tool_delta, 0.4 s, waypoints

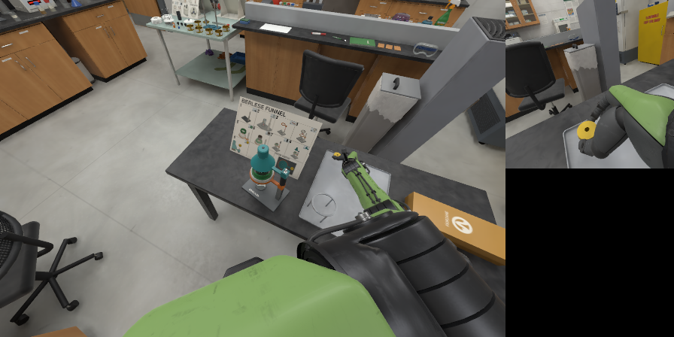R 451 700 560, -27 70 66, 93 1 38, 17, tips 15 25 124, 15 69 125, 6 44 63, -10 42 56. Base. Camera 761, 0 83 56, 100 0 0

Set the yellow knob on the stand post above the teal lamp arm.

R573499428500500500485t501517495i503483495m500500500r500500500 B500500500
